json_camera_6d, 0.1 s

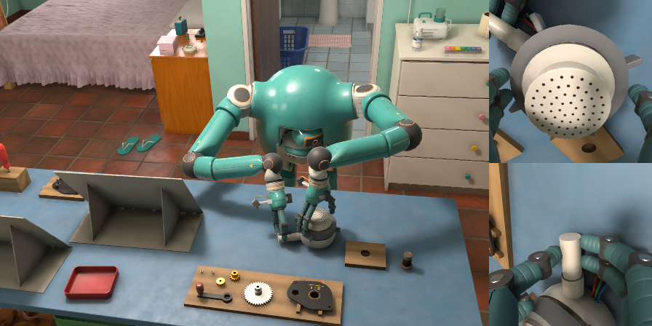R 125 235 1627, 15 99 -4, -9 5 99, 15, tips 0 -16 144, 12 16 145, -12 17 146. L 231 180 1607, 5 82 57, 76 -40 51, 120, tips 0 69 146, 12 -68 147, -12 -68 147. Base. Camera 1155, -6 -82 -57
{"right": {"position": [0.125, 0.235, 1.627], "rotation": [-0.984, 0.149, -0.097, -0.090, 0.055, 0.994], "gripper": 0.015, "thumb": [0.000, -0.016, 0.144], "index": [0.012, 0.016, 0.145], "middle": [-0.012, 0.017, 0.146]}, "left": {"position": [0.231, 0.180, 1.607], "rotation": [-0.646, -0.409, 0.645, 0.762, -0.404, 0.506], "gripper": 0.120, "thumb": [0.000, 0.069, 0.146], "index": [0.012, -0.068, 0.147], "middle": [-0.012, -0.068, 0.147]}, "base": [0.000, 0.000, 0.000]}

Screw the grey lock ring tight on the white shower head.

{"right": {"position": [0.125, 0.234, 1.627], "rotation": [-0.984, 0.149, -0.097, -0.089, 0.055, 0.994], "gripper": 0.001, "thumb": [0.000, 0.007, 0.133], "index": [0.012, -0.004, 0.137], "middle": [-0.012, -0.003, 0.137]}, "left": {"position": [0.230, 0.172, 1.601], "rotation": [-0.838, -0.267, 0.476, 0.543, -0.505, 0.671], "gripper": 0.126, "thumb": [0.000, 0.075, 0.146], "index": [0.012, -0.073, 0.147], "middle": [-0.012, -0.073, 0.147]}, "base": [0.000, 0.000, 0.000]}
